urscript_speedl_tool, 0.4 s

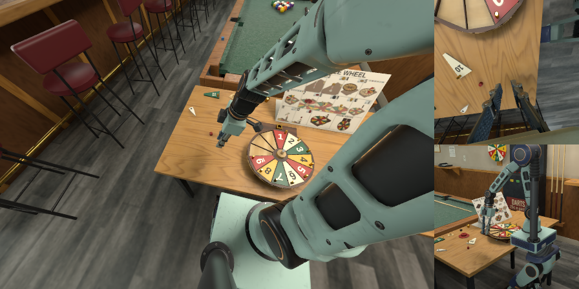R 14 504 323, -27 96 5, -11 2 -99, 26. Base. Camera 660, 0 86 52, 100 0 0

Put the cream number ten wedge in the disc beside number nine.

speedl(in_tool([0.000, 0.000, 0.000, 0.00, 0.00, 0.00]), a=5)
rq_move(207)
set_base([0.000, 0.128, 0.000])
